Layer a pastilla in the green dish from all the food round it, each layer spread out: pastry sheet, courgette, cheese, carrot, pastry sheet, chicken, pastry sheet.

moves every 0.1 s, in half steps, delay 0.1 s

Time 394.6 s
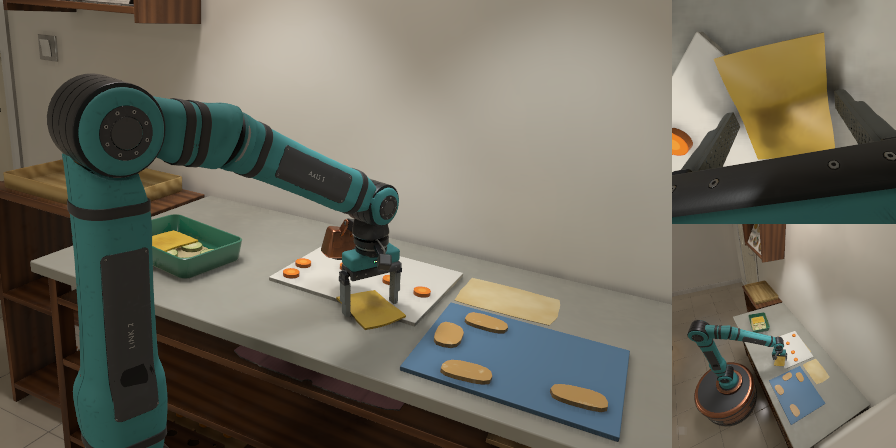C520 R524649538507600504412508454103

R500502500500500500486
hold
R498498496499500503494
R496492497496500506500
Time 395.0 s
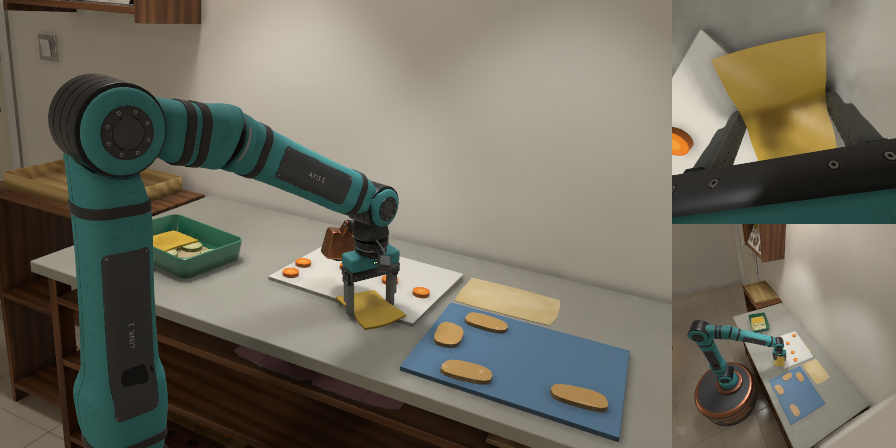C520 R524650538507600504412508454085

R497486499494500510494
R499480498494500510500
R499476498495500509490
R499474498496500506490
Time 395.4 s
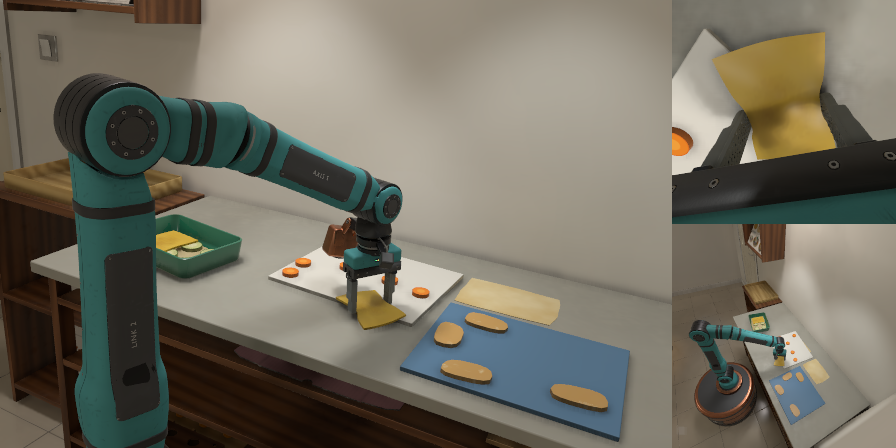C520 R524648538502600501411503454066

R497472499497500504490
R497472499
R497468499500500500503
R499462498
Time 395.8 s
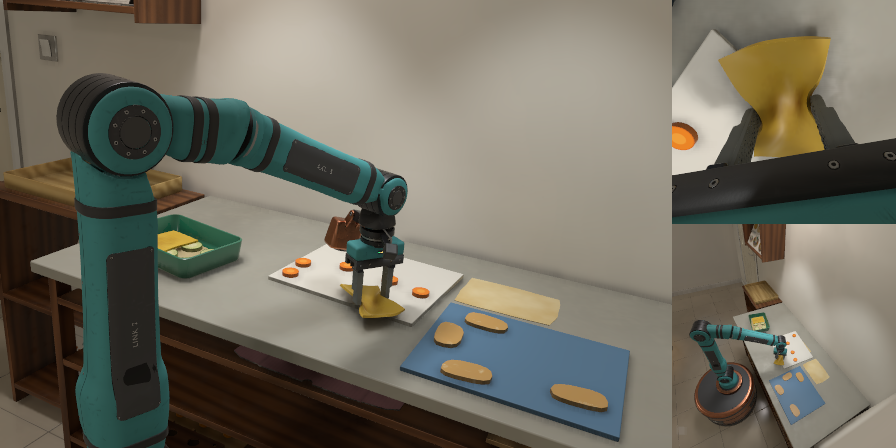C520 R524644538500600500411500454056

R499458498
R499454498
R498456501
R498468501
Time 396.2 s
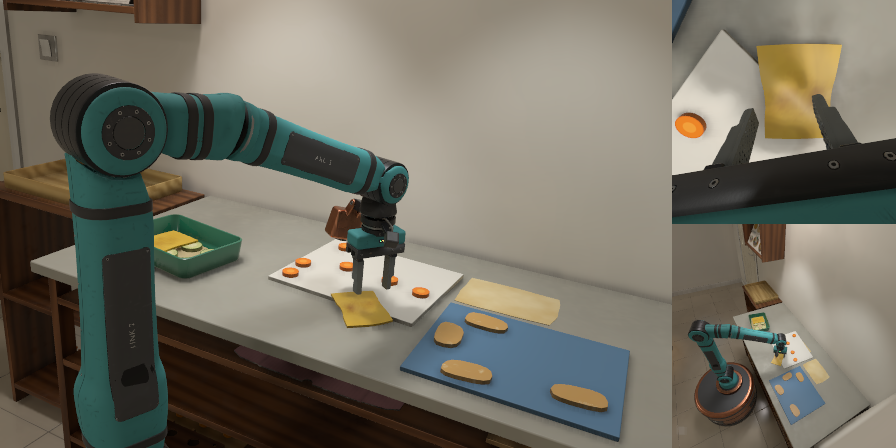C520 R524638538500600500411500454059

hold
R499494498
hold
hold
hold
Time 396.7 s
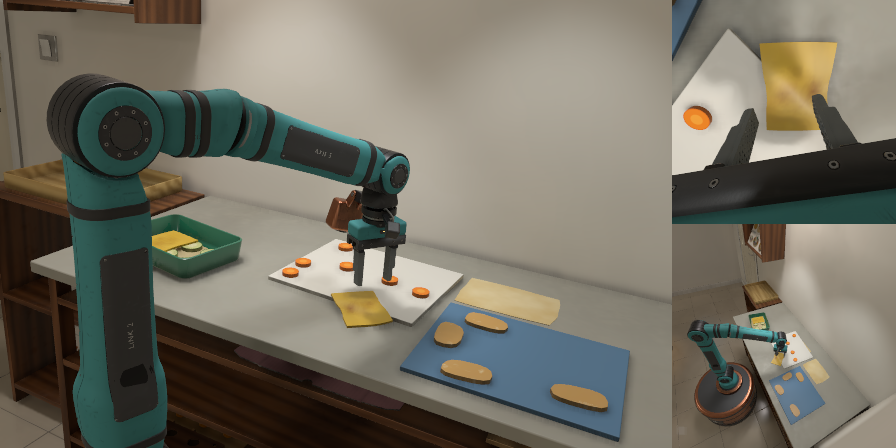C520 R524634538500600500411500454059

R497498499500500500540
R496500500500502500540
R484516499501512497535
R472536498503524492500
R470554497505532488500
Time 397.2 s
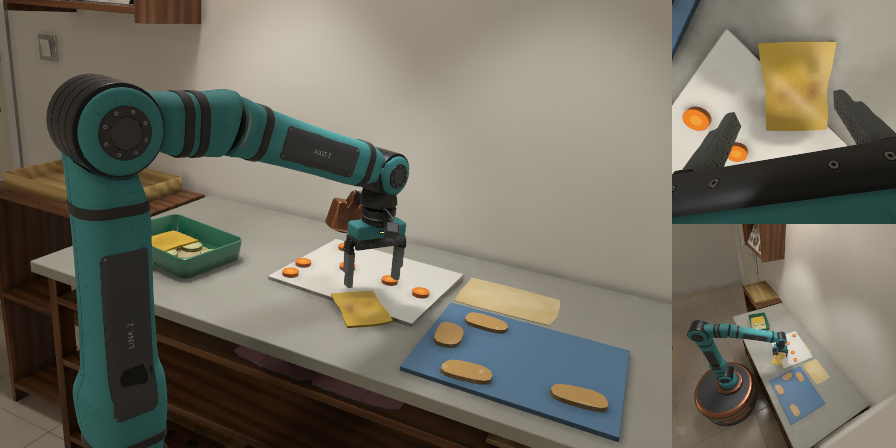C520 R524635538501600500411500455104

R475562499505532488500
R486556498505522491500
R493546499503512496500
R497530499
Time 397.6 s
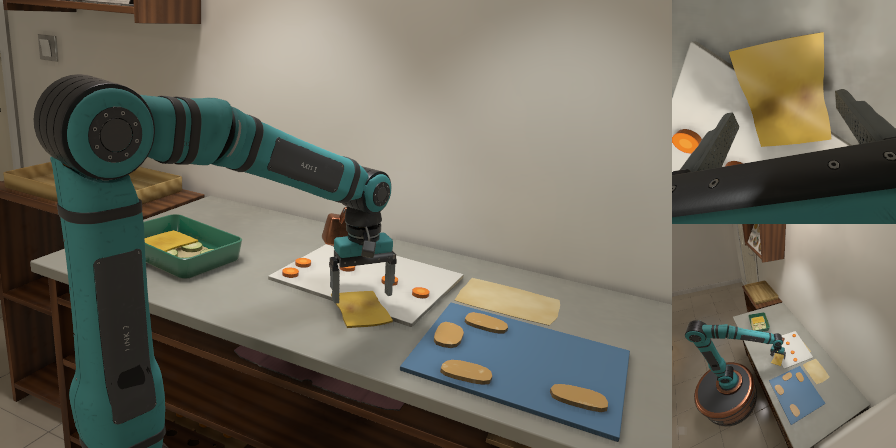C520 R520645538507600502404507472104

R497520499500500500495
R499510498
R499506498
hold
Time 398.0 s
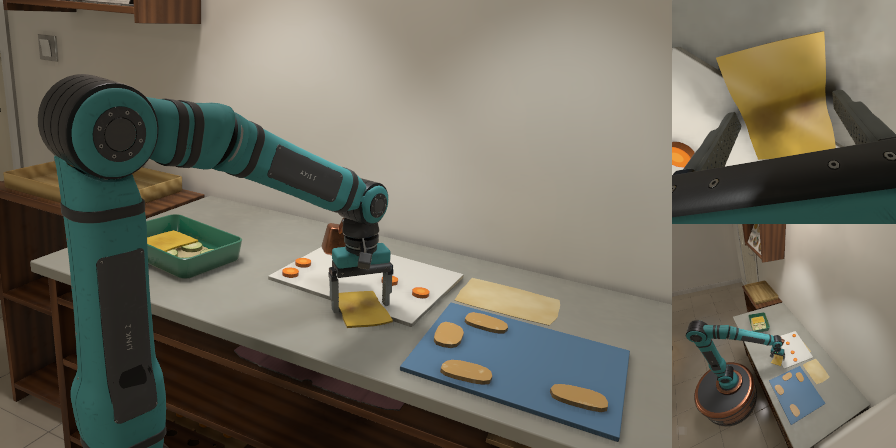C520 R519649538507600502404507473099

hold
R497498499500500500477
hold
R497498499500500500497
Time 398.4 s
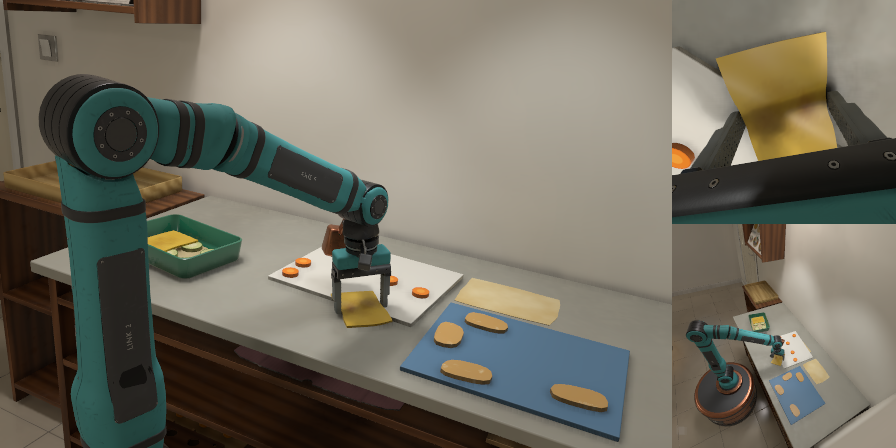C520 R520650538507600502404508473078

hold
R497498499500500500490
R497496499500500500490
R497496499500500500490
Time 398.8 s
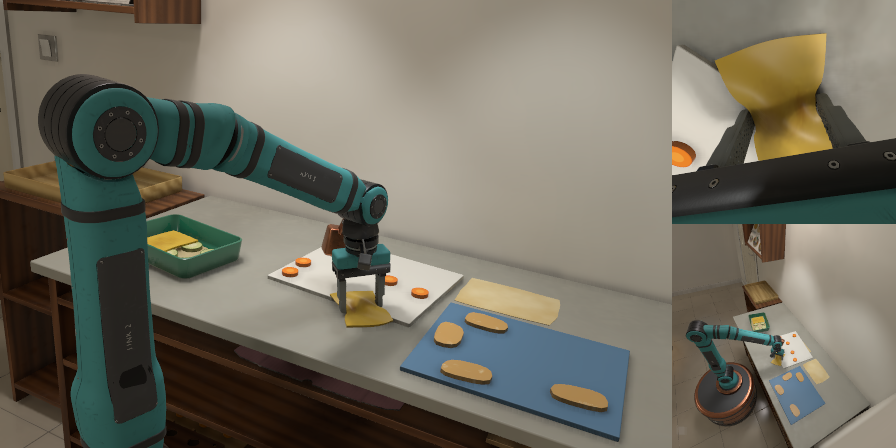C520 R519650538508600502404508473066

R499496498500500500490
R499498498500500500493
hold
R499498498500500500490
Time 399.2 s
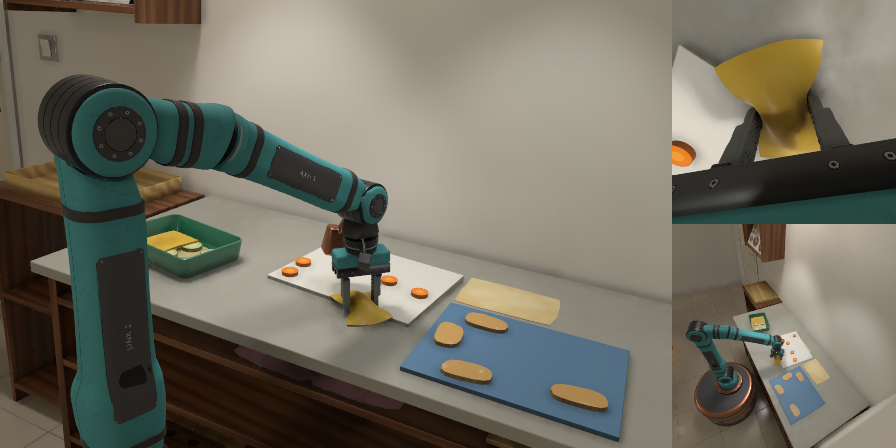C520 R519649538507600502404508473050

R499496498500500500490
R499496498500500500490
R497496499500500500490
R497496499500500500492
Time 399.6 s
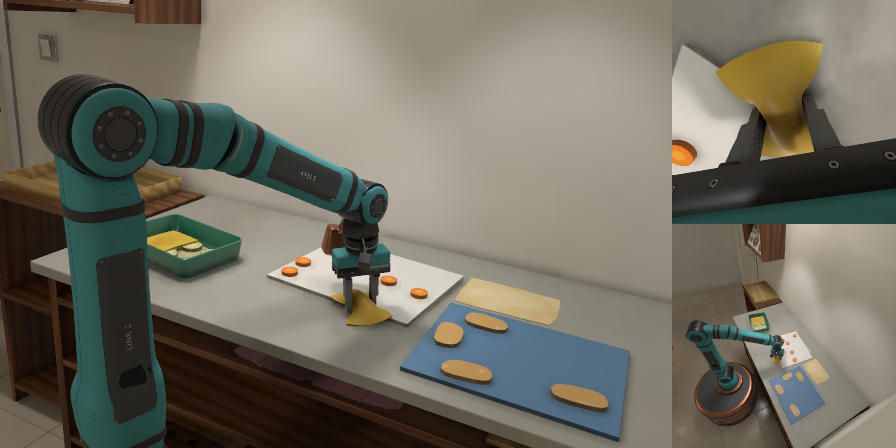C520 R519649538507600502404508473035

hold
R499498498
hold
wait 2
R497488499501500502500
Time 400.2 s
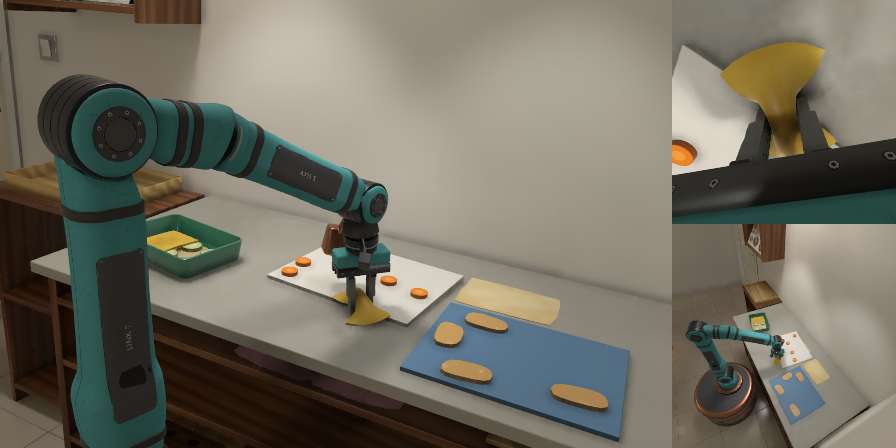C520 R519649538507600502404508473027

R497474499500500504500
R499452498499500507500
R500434500497500508500
R500426500498500510500
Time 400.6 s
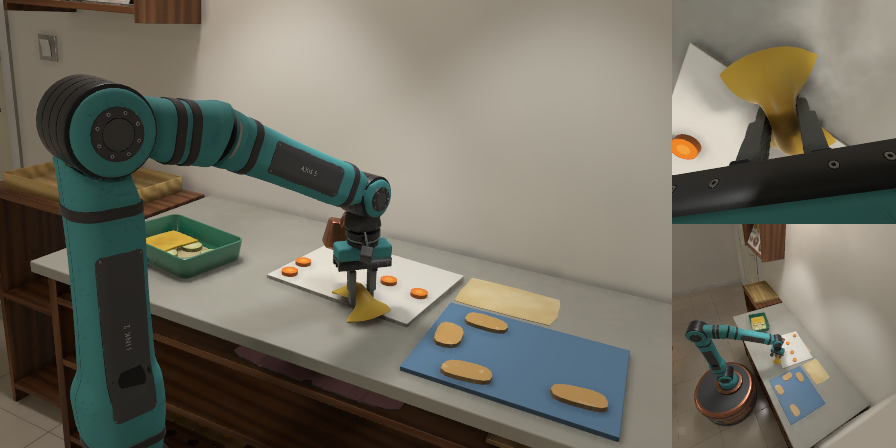C520 R519643538504600501404504473027

R500430500497500508503
R499452498
hold
R499490498501500502497
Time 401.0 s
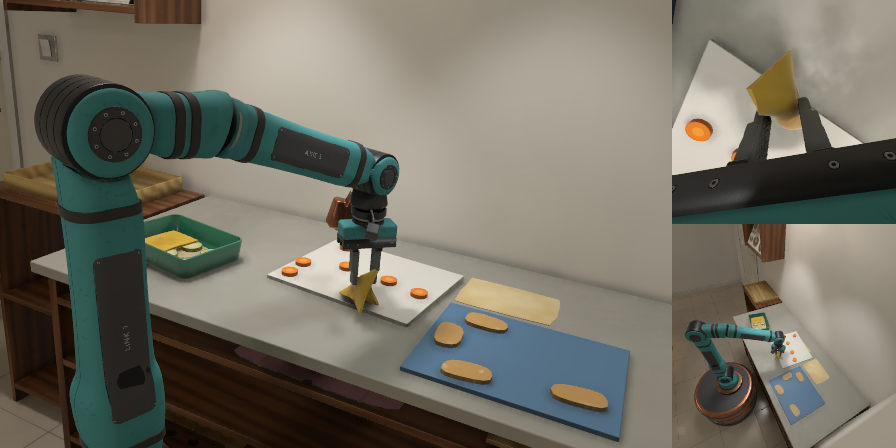C520 R519634538500600500404501473030

hold
R499498498
hold
hold
